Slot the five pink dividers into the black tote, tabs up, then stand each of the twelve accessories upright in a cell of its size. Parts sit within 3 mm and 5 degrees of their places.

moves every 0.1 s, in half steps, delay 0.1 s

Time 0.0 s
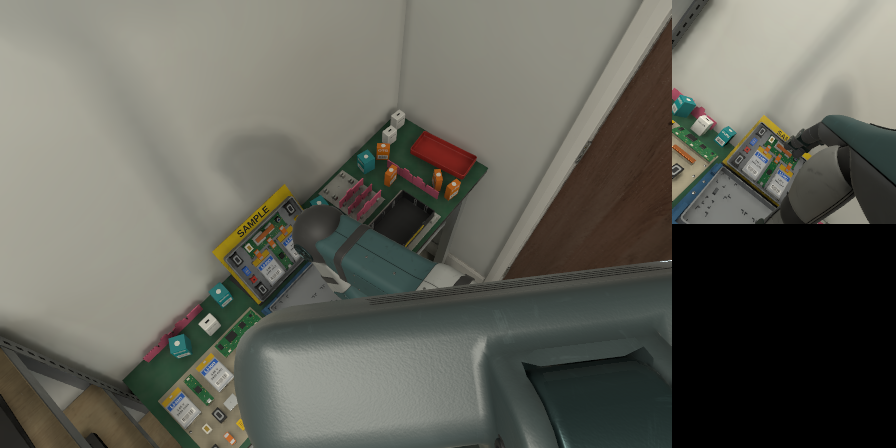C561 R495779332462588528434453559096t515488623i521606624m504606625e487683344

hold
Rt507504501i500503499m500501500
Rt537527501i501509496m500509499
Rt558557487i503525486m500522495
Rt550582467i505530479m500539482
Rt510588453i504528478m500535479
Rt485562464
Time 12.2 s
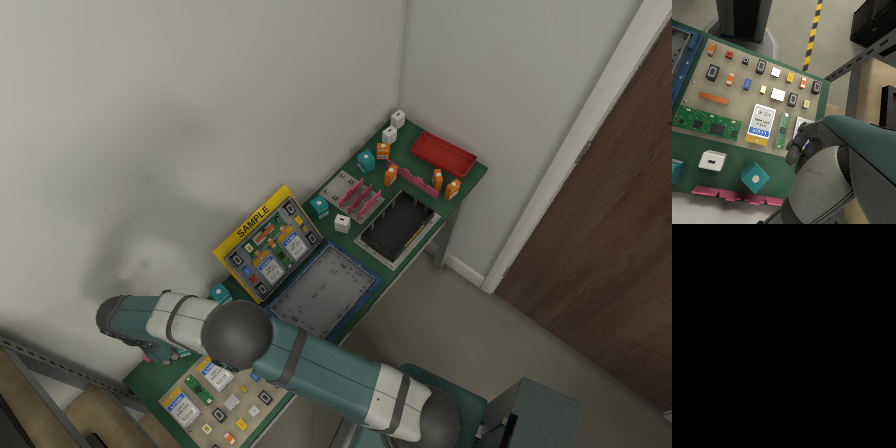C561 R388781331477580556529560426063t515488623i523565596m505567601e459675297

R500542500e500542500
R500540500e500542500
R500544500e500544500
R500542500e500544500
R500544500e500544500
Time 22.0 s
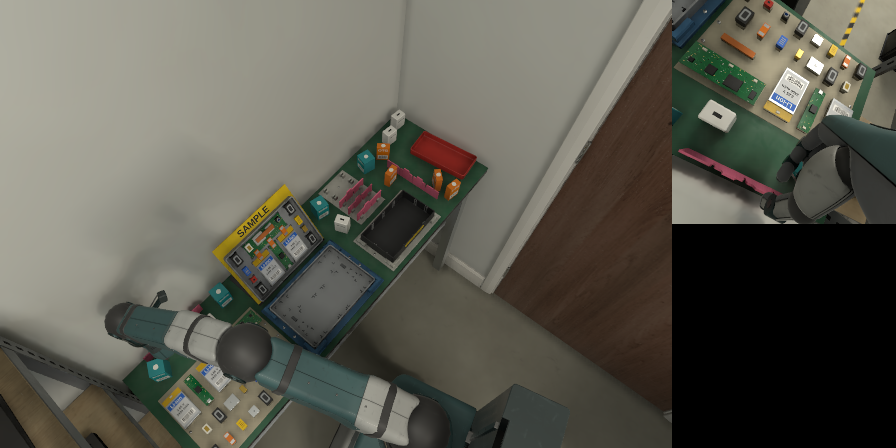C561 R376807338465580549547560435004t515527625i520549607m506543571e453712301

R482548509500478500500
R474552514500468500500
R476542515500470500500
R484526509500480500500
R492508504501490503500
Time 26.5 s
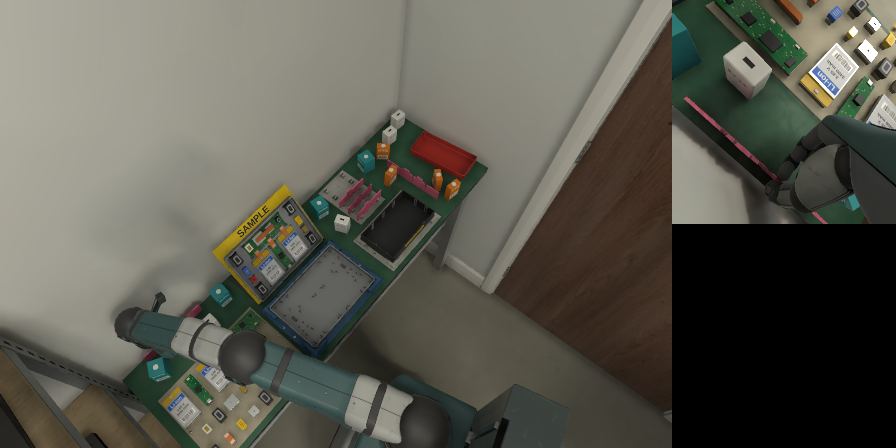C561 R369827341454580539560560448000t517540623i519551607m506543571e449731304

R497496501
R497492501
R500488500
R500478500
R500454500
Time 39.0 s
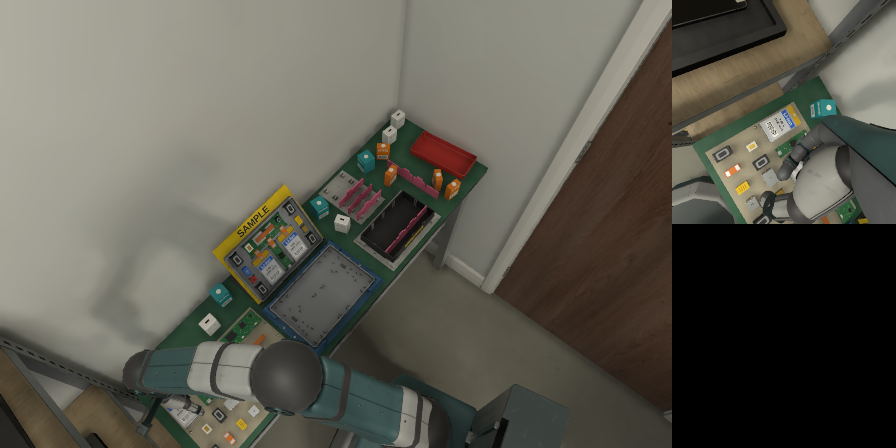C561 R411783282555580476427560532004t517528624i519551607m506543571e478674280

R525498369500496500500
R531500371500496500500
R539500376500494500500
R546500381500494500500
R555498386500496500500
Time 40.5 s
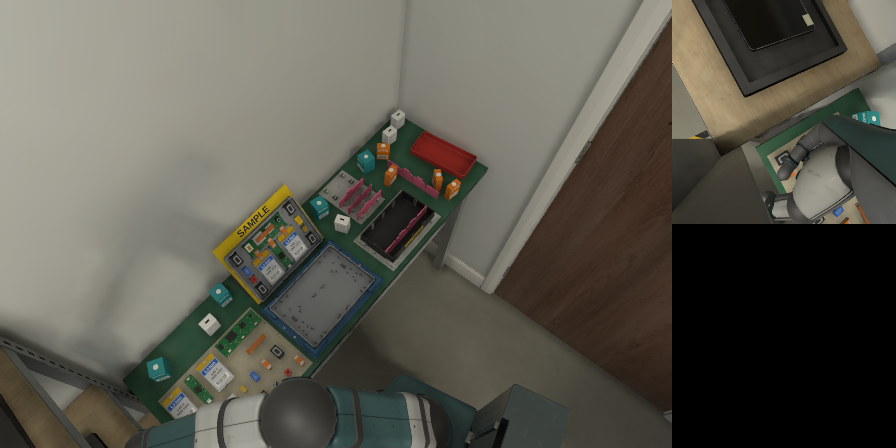C561 R417783258556580476427560531004t517528624i519551607m506543571e482671270

R496500560500508500500
R500500566500508500500
R507502564500510500500
R524506553499510502500
R542512538499510502500
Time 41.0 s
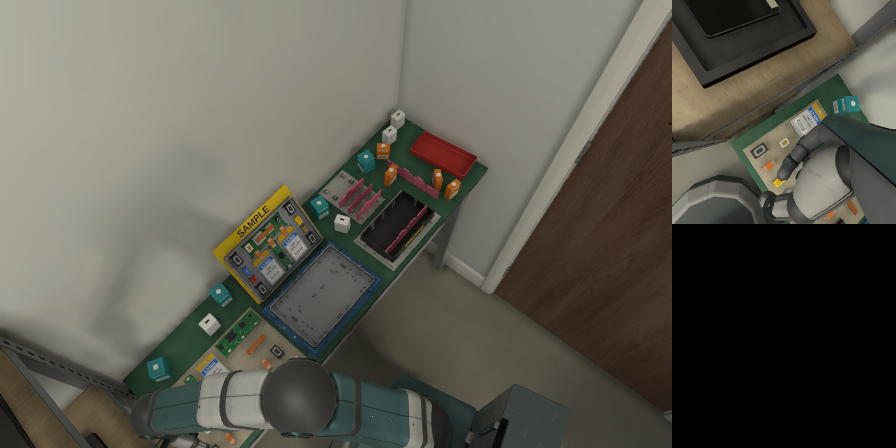C561 R419784273553580472429560537004t517528624i519551607m506543571e483670277

R562518517500508500500
R577522504500508500500
R586522496500508500500
R592522492500508500500
R588522491500506500500
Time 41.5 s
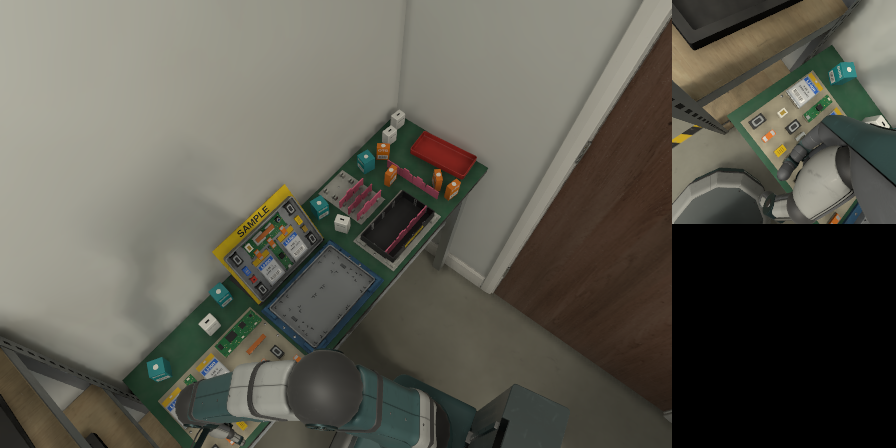C561 R438789275550580468432560543004t517528624i519551607m506543571e493665277

R584520491501506498500
R568516492501506498500
R553512495
R533506497500502500500
R515502499
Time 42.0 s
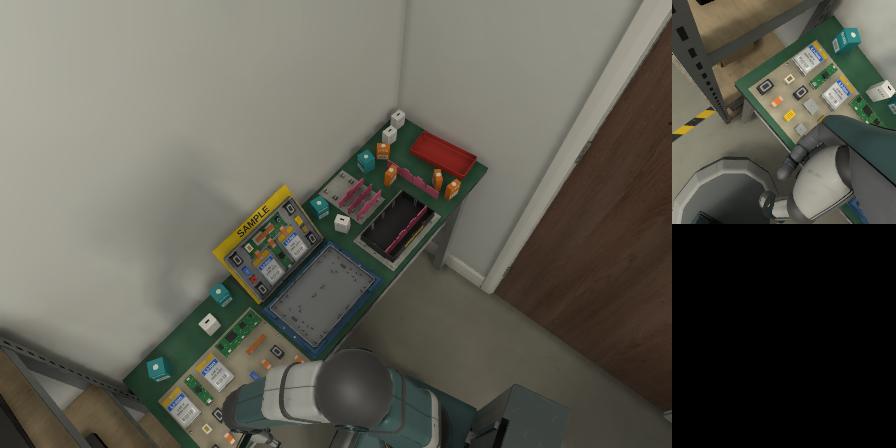C561 R454793273549580466434560546004t517528624i519551607m506543571e501662276

hold
hold
hold
B499500498
B497500492
B495500482
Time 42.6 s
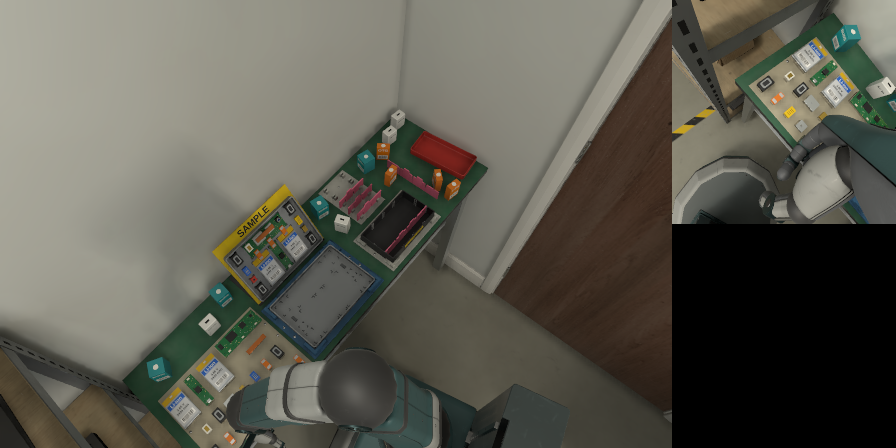C561 R455793273549580466434560546004t517528624i519551607m506543571e502662276

B492500472
B488500462
R502500501 B485501453
B483501445
R501500503500502500500 B481501439
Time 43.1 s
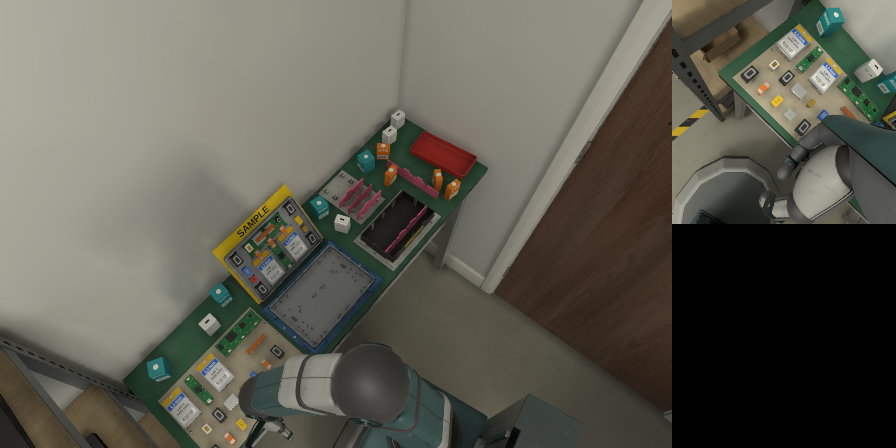C561 R462793281544580460440560554004t517528624i519551607m506543571e509662279

B478501433
B477502426
B475502421
B474502418
B473502416
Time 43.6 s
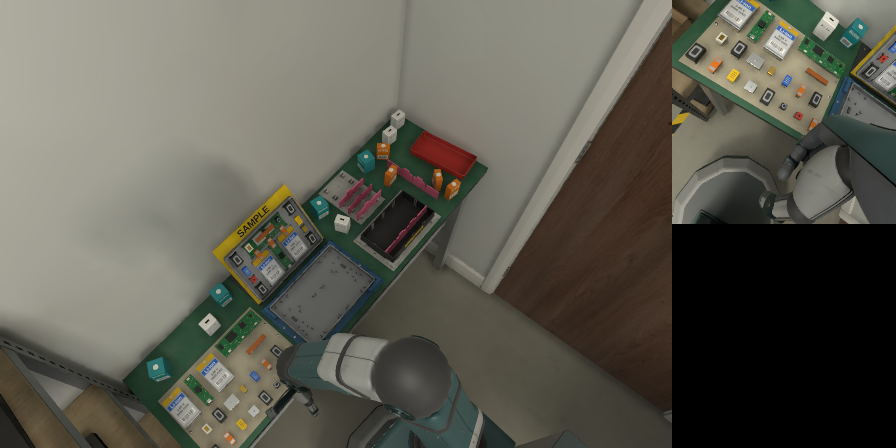C561 R477793294532580450456560567004t517528624i519551607m506543571e523662280

B473502413
B472503413
B473503414
R500500500 B473503417
B474502421
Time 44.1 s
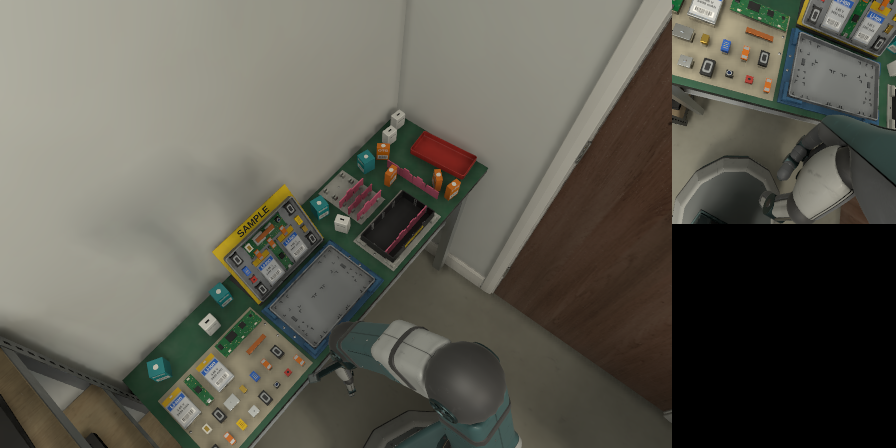C561 R501793304515580442479560577004t517528624i519551607m506543571e539662277

B475502424
B477502429
B479502434
B481502442
B484502449
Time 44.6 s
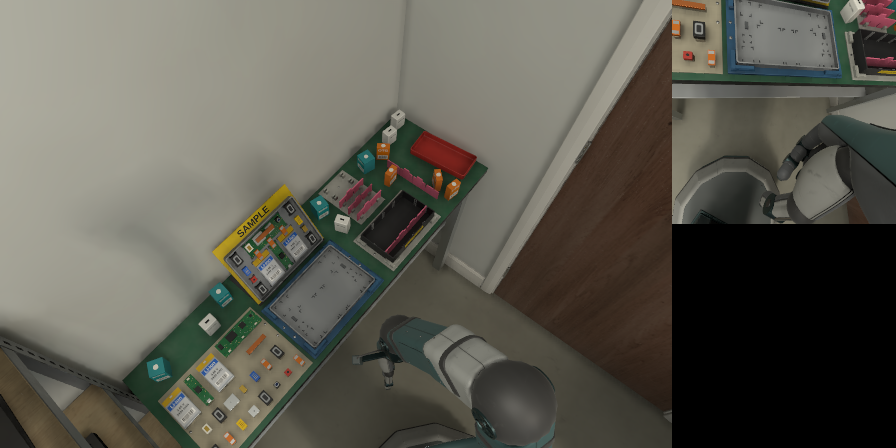C561 R522793307500580440500560580004t517528624i519551607m506543571e551662270

B486501458
R498500499 B489501467
B492501475
B495501484
B498501492
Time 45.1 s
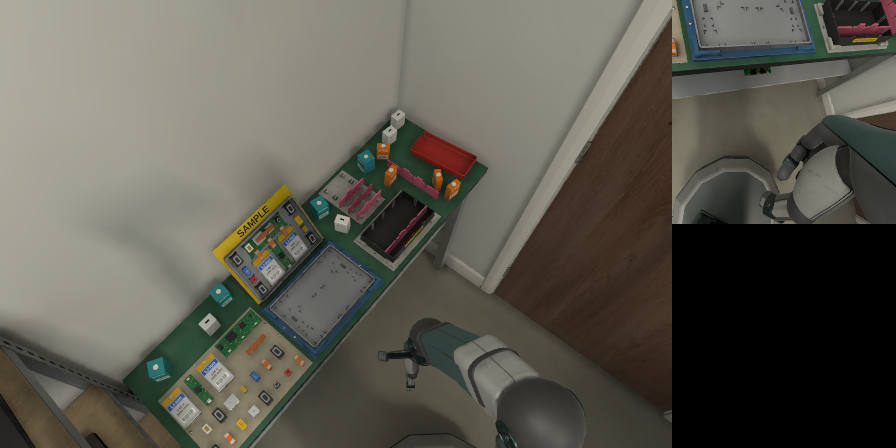C561 R532793305492580441510560580004t517528624i519551607m506543571e556662266

B503501493
R500500500500498500500 B509501485
B516501472
B522500460
B528499448
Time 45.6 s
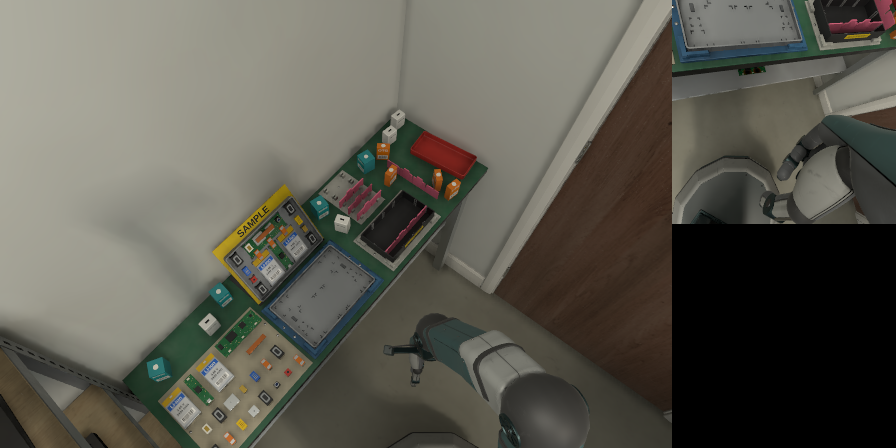C561 R536793311490580441513560579004t517528624i519551607m506543571e559662272

B533499439
B538498431
R503500503500502500500 B541497424
B545497418
B548496415
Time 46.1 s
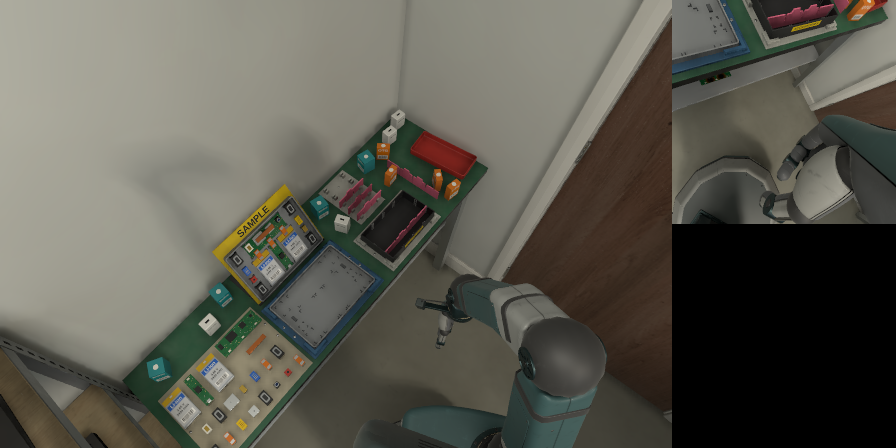C561 R557793334477580445531560574004t517528624i519551607m506543571e571662292

B550496412
B550495411
R501500498 B549495413
B548495415
B546496422
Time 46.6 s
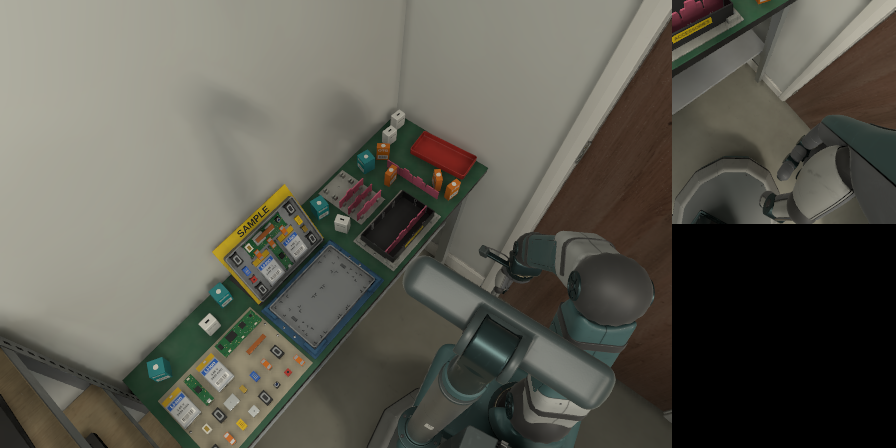C561 R593793358461580455552560561004t517528624i519551607m506543571e595662313

B544496427
B541496433
B536497441
B530497452
B524498461
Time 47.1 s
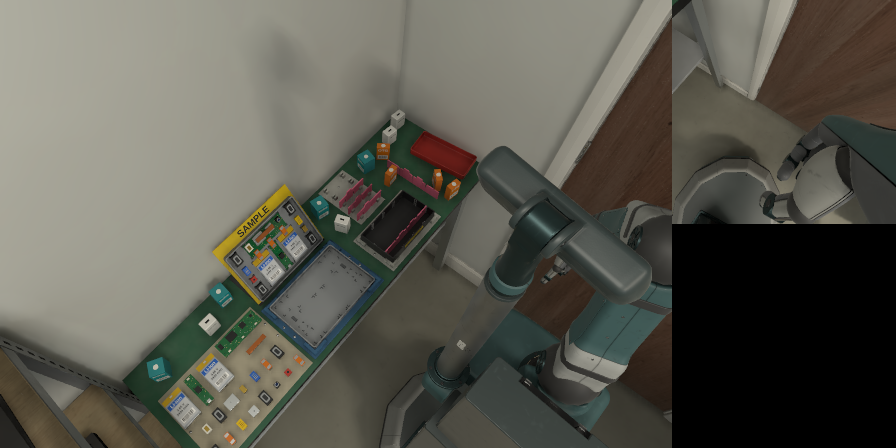C561 R628793368451580466565560546004t517528624i519551607m506543571e616662324

B519498471
R498500499 B513498482
B506499491
R496498501500498500500 B502499501
R496498499 B503499509
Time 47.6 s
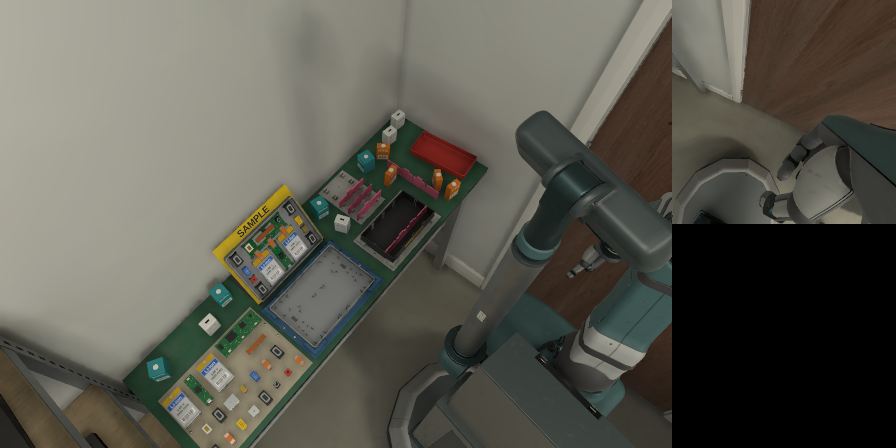C561 R639793370448580470569560541004t517528624i519551607m506543571e623662327

R500500500 B507499518
B510499527
B513499538
R498500499 B516499546
B519500555
